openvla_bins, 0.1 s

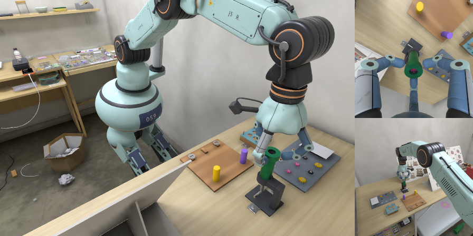R 212 87 473, 4 85 53, 75 -37 54, 41, tips 0 -29 133, 25 14 133, -25 14 132. Base. Camera 478, -4 -85 -53

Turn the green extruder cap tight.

128 128 128 126 89 104 74 128 128 128 128 128 128 128 128 128 128 128 128
